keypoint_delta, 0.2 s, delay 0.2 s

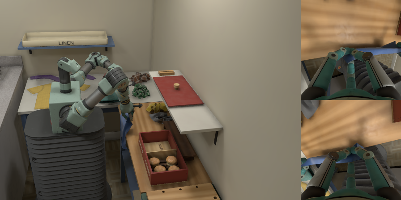R -87 1048 1627, 20 96 22, -60 29 -75, 0, tips 0 -5 148, 7 3 148, -8 5 149. L -125 1049 1833, 32 90 -28, 61 -42 -67, 0, tips 0 3 147, 5 -5 148, -8 -4 149. Base. Camera 1156, 2 49 87, 100 -4 0

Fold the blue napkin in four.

R525506507526486532494509475t500525483i470484475m532480473 L519506506527482479487512524t500477485i471519475m531518475 B500500500
